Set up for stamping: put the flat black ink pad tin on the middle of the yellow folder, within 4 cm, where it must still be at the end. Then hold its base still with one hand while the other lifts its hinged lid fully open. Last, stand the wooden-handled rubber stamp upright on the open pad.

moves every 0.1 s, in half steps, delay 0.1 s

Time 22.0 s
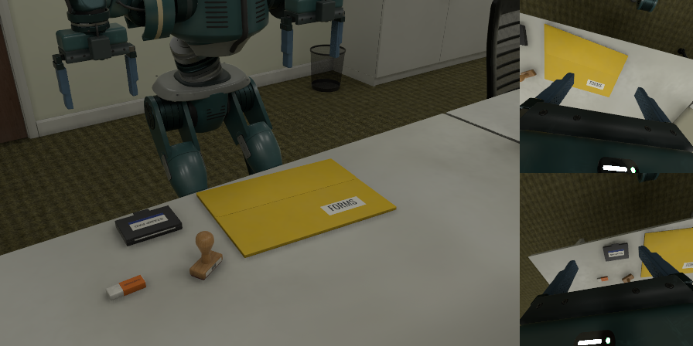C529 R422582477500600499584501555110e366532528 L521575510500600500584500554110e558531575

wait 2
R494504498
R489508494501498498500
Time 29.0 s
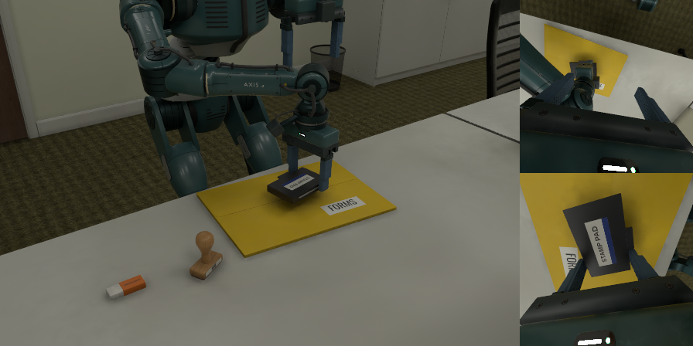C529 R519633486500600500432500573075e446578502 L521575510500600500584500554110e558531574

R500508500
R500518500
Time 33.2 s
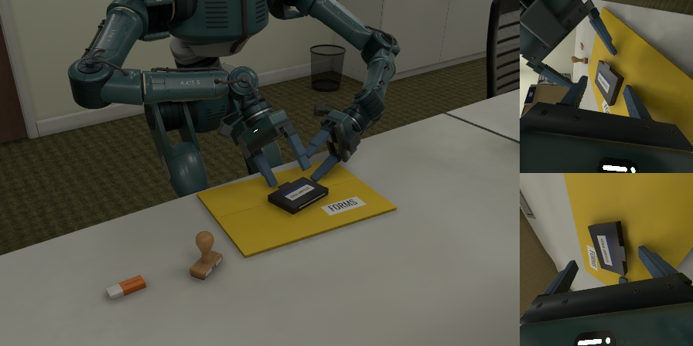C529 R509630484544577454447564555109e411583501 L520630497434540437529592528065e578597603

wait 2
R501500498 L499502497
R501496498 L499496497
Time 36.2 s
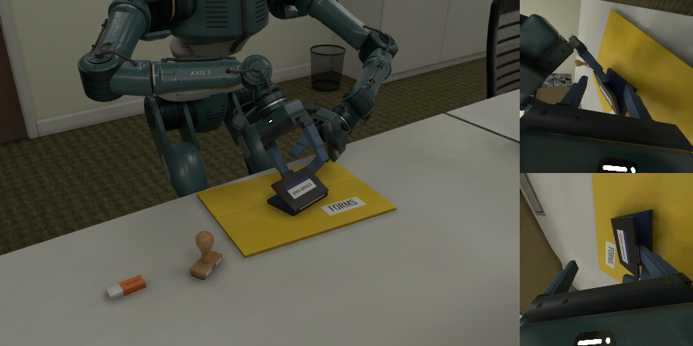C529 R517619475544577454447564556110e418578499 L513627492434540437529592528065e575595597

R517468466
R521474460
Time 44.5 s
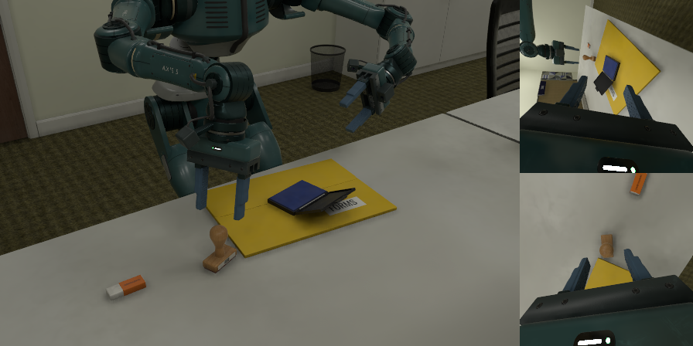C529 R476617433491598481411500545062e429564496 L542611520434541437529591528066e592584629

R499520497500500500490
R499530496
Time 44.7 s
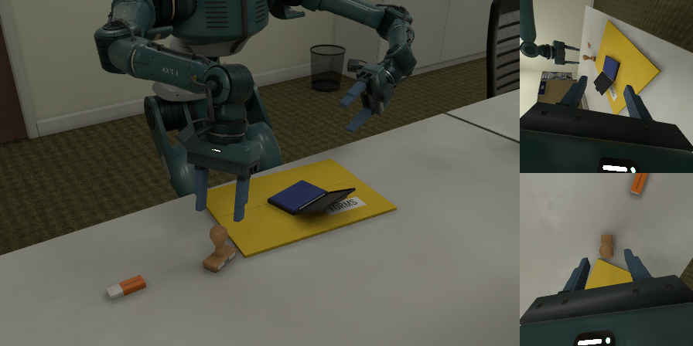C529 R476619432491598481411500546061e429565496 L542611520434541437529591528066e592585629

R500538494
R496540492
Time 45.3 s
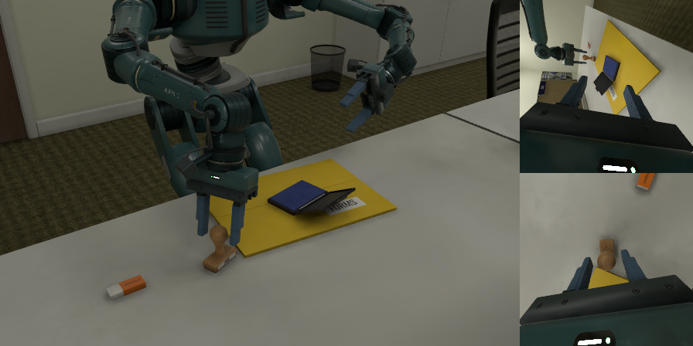C529 R475629431491598481411500545052e431569497 L542611520434541437529591528066e592584629

R500502500
hold
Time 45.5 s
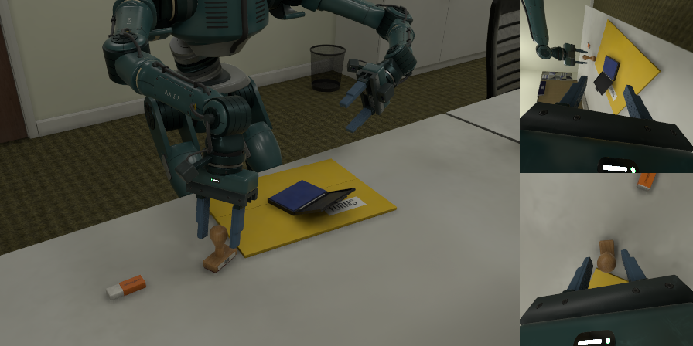C529 R475630431491598481411500545052e431570497 L542611520434541437529591528066e592584629

hold
R500500500500500500460
R500500500500500500460
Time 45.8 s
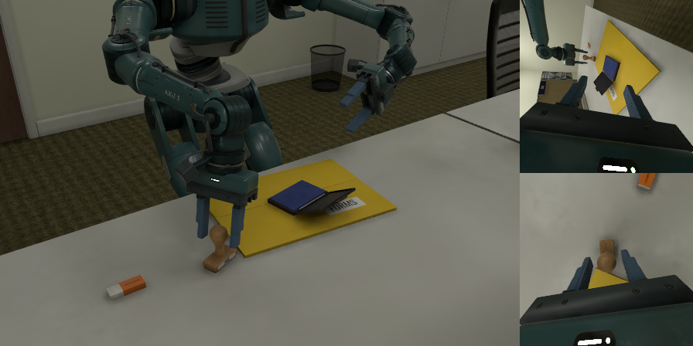C529 R475630431491598481411500545050e431570497 L542611520434541437529591528066e592584629

R500500500500500500460
R500500500500500500460
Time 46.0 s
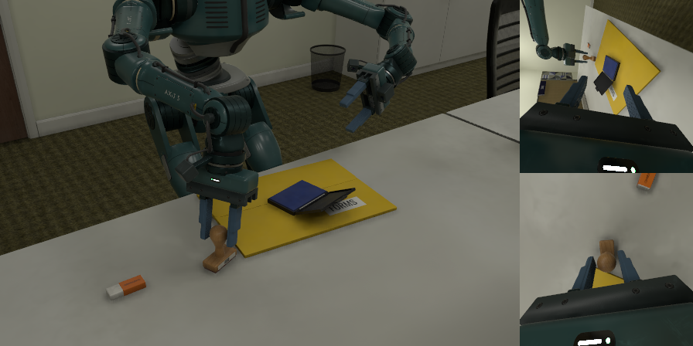C529 R475630431491598481411500545032e431570497 L542611520434541437529591528066e592585629

hold
hold
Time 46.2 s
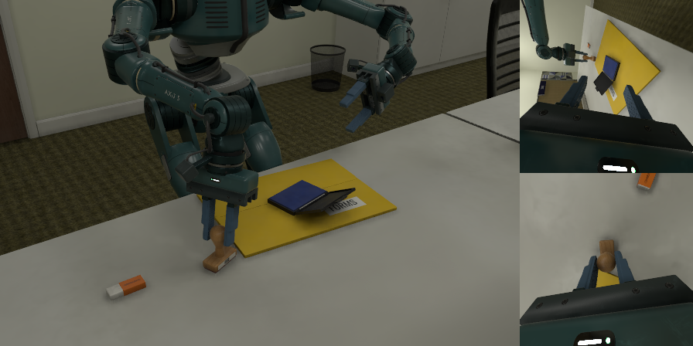C529 R475630431491598481411500545030e431570497 L542611520434541437529591528066e592585629

R500494500
R500486500
R505474506e497480495
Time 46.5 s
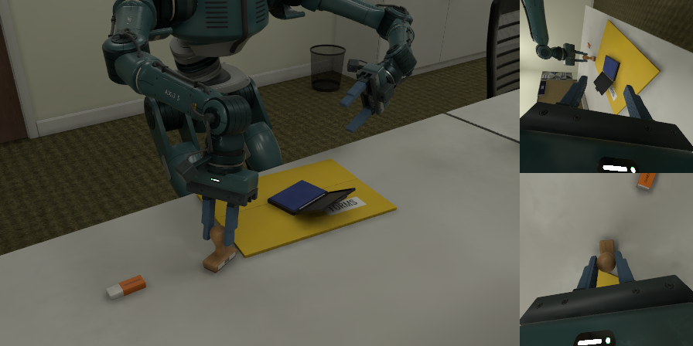C529 R475629431491598481411500545030e431569497 L542611520434541437529591528066e592585629

R512464514
R524464531
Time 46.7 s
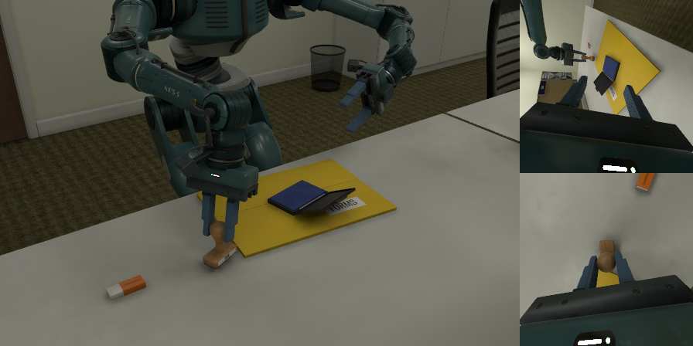C529 R476625431491598481411500545030e430566497 L542611520434541437529591528066e592585629

R541474551
R554482567
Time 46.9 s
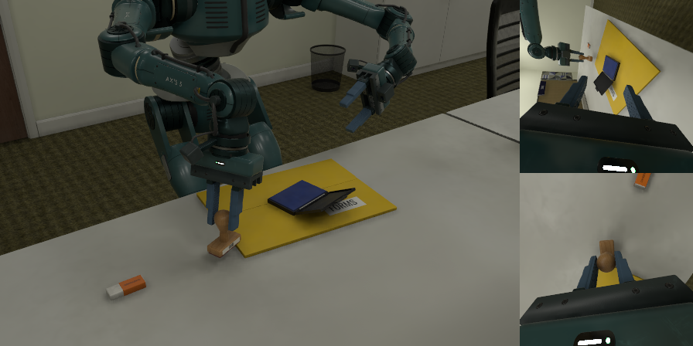C529 R479622436491598481411500545030e429565497 L542611520434541437529591528066e592585629

R562490576
R565496581
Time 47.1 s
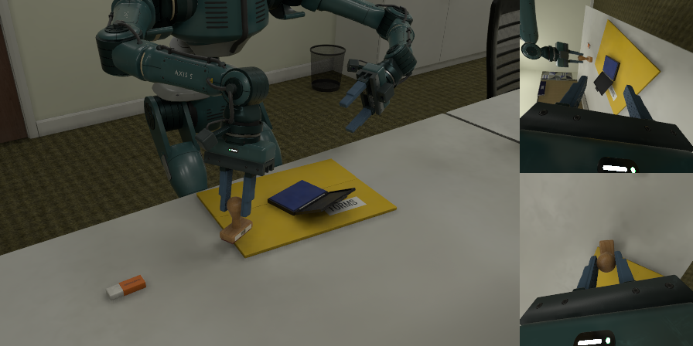C529 R486620444491598481411501545030e430565497 L542611520434541437529591528066e592585629

R565498581
R565496581e532500504
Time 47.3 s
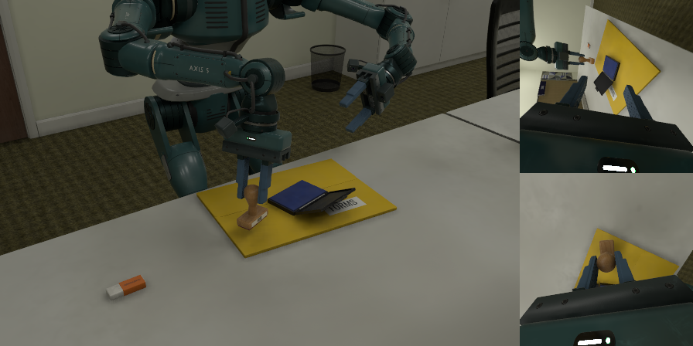C529 R493620453491598481411500546030e433566497 L542611520434541437529591528066e592585629

R566496584e538498506
R563496579e542496507
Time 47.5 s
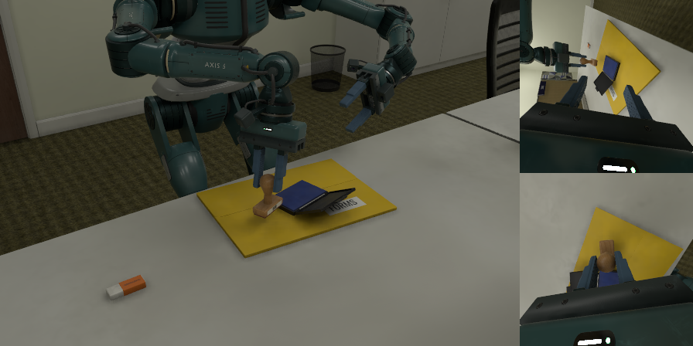C529 R501619462491598481411500546030e437566498 L542611520434541437529591528066e592584629

R558496570
R547496557
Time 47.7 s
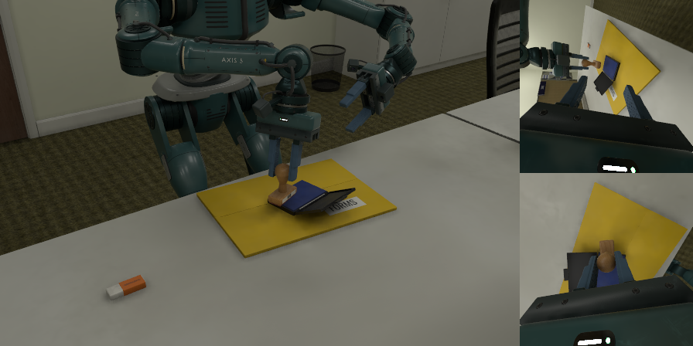C529 R508619470491598481411500546030e441565499 L542611520434541437529591528066e592585629

R532498539
R516500522
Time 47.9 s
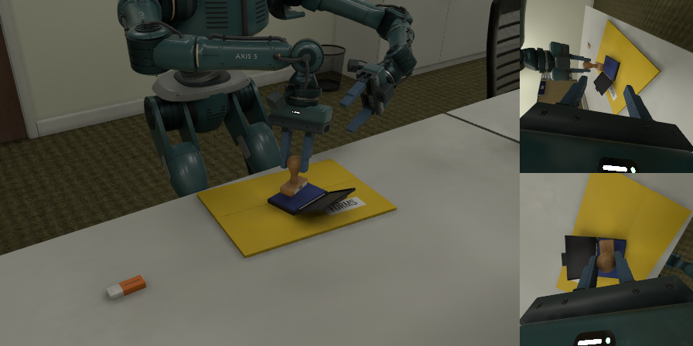C529 R512619476491598481411500545030e445566499 L542611520434541437529591528066e592585629

R506500508
hold
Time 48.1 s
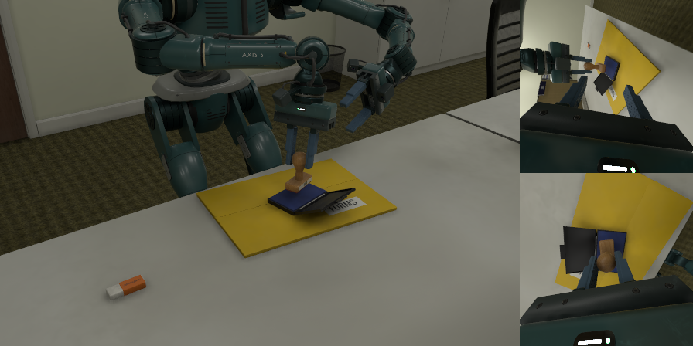C529 R514619478491598481411500546030e445566500 L542611520434541437529591528066e592585629

hold
R500510500
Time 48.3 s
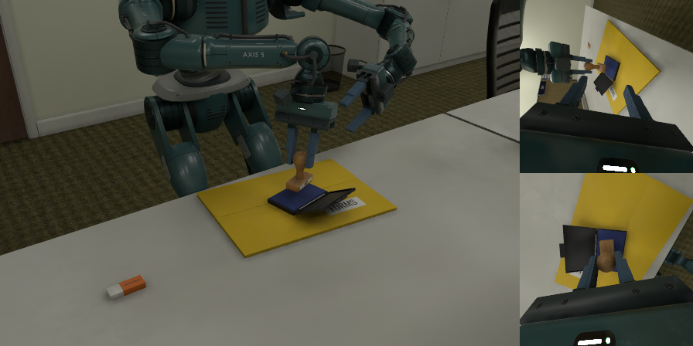C529 R514619478491598481411500545030e445566500 L542611520434541437529591528066e592585629

R501522503
R501528503
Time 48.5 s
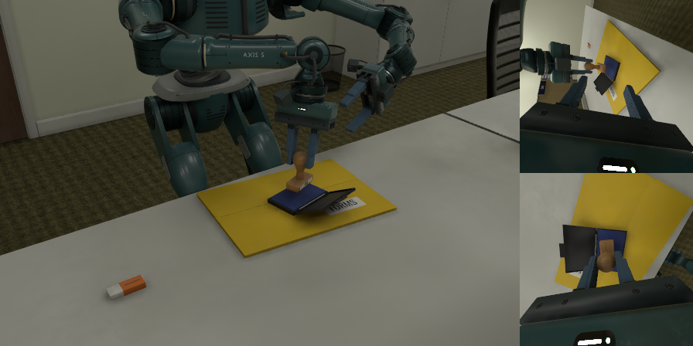C529 R514620478491598481411500545030e445567500 L542611520434541437529591528066e592585629

R501528503
R501522503
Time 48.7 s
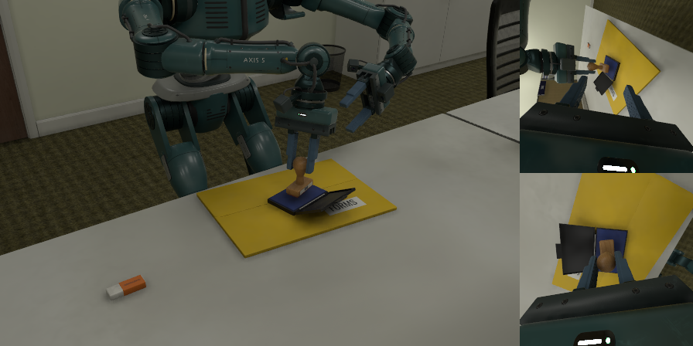C529 R514623478491598481411500545030e445569500 L542611520434541437529591528066e592585629

R500512500
hold
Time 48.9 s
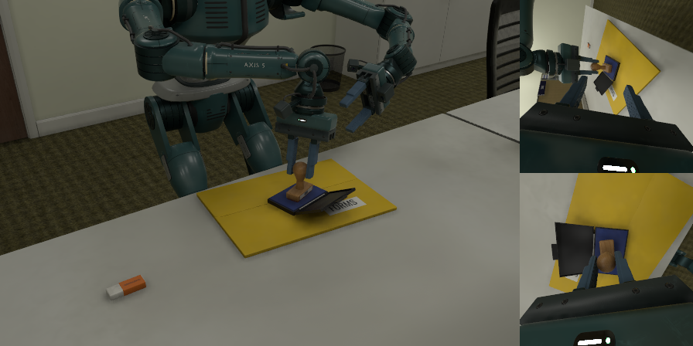C529 R514625479491598481411500545030e446569500 L542611520434541437529591528066e592585629

hold
R500508500500500500525
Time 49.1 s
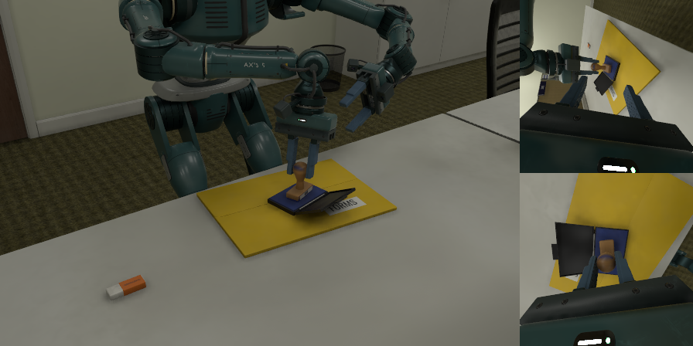C529 R514625479491598481411500545030e446569500 L542611520434541437529591528066e592585629

hold
hold
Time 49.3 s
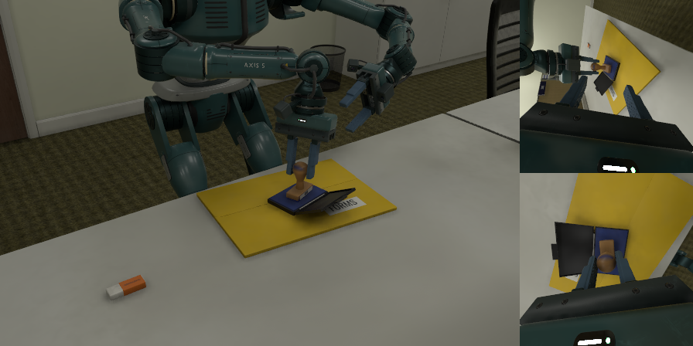C529 R514626479491598481411500545041e445569500 L542611520434541437529591528066e592585629

hold
hold
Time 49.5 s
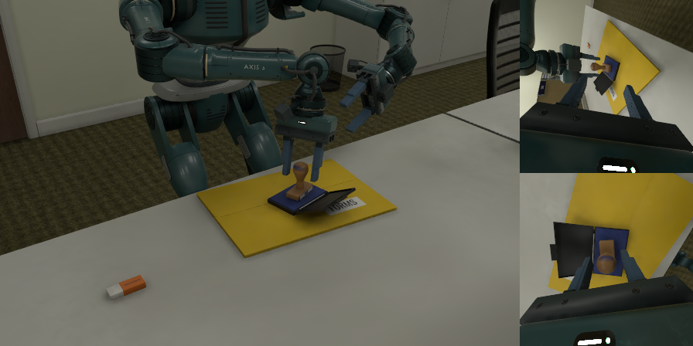C529 R514626479491598481411500545055e445570500 L542611520434541437529591528066e592585629

hold
R500492500
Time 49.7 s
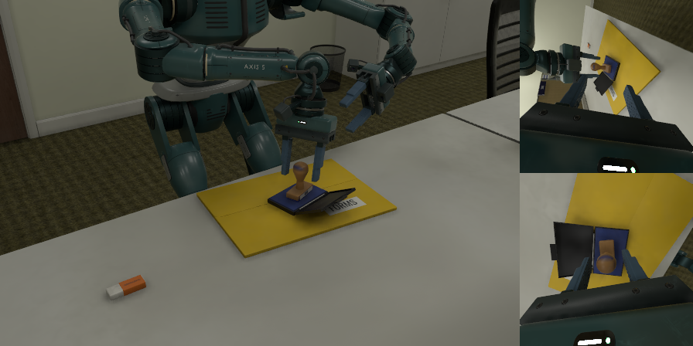C529 R514626479491598481411500545055e445569500 L542611520434541437529591528066e592585629

R501480503
R504458508
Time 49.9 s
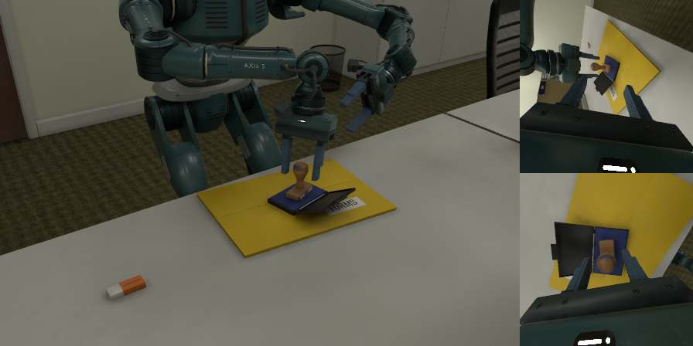C529 R514624479491598481411500545055e445569500 L542611520434541437529591528066e592585629

R507434511
R507420511500500500525
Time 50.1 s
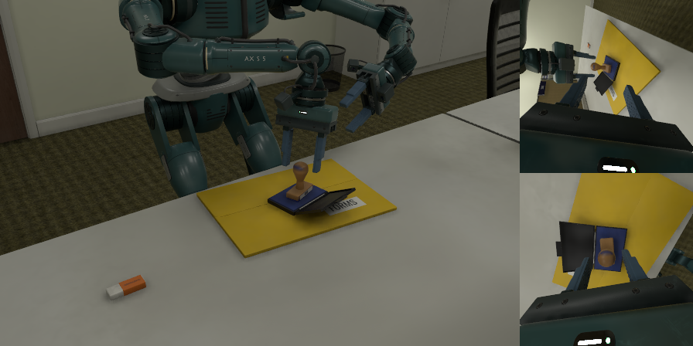C529 R515617480491598481411501545055e446566500 L542611520434541437529591528066e592585629

R503412509e509452499
R502422507
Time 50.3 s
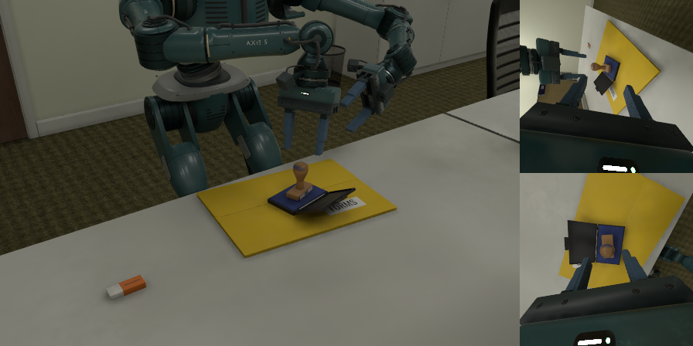C529 R515607481491598481411501545065e447560500 L542611520434541437529591528066e592585629

R501444504
R502468501
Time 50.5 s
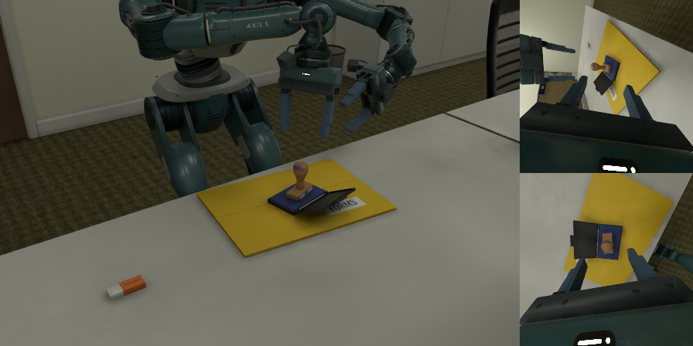C529 R516600482491598481411501545080e447557500 L542611520434541437529591528066e592585629

R500488500
hold
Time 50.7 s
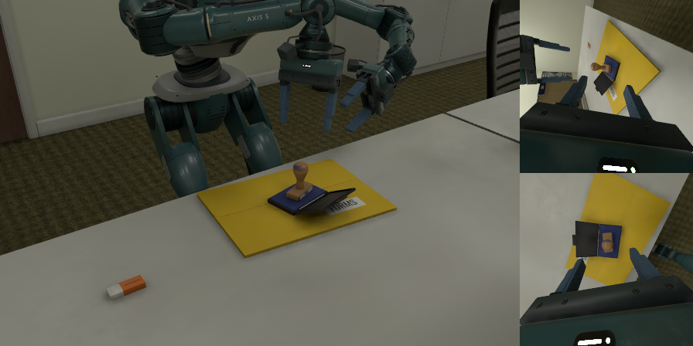C529 R516599482491598481411501545080e447556500 L542611520434541437529591528066e592585629

R500500500
hold
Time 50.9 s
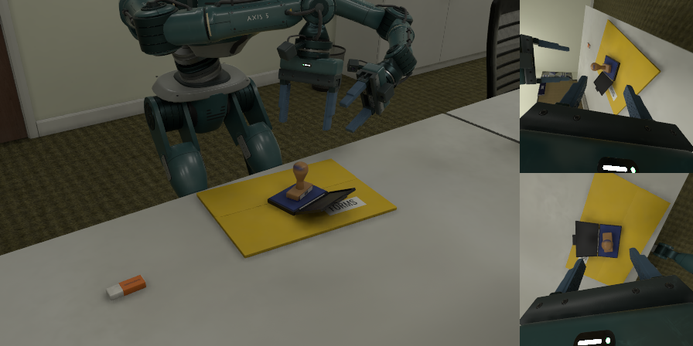C529 R516599482491598481411501545080e447556500 L542611520434541437529591528066e592585629

hold
hold
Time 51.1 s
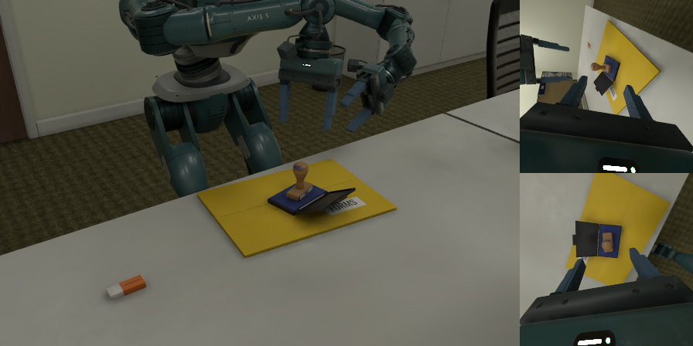C529 R516599482491598481411501545080e447556500 L542611520434541437529591528066e592585629

hold
hold
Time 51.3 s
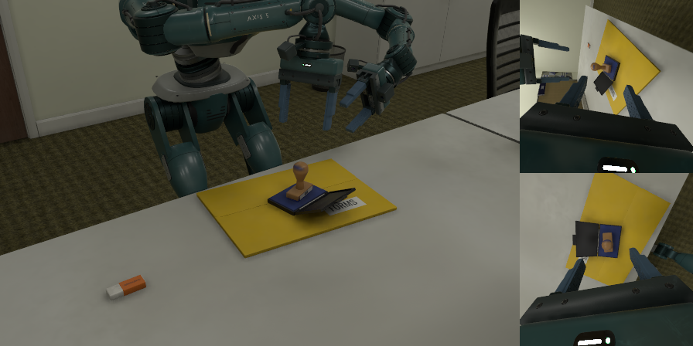C529 R516599482491598481411501545080e447556500 L542611520434541437529591528066e592585629

hold
hold
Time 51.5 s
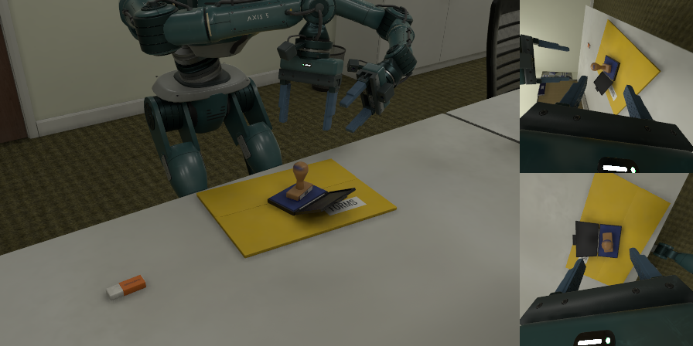C529 R516599482491598481411501545080e447556500 L542611520434541437529591528066e592585629

done
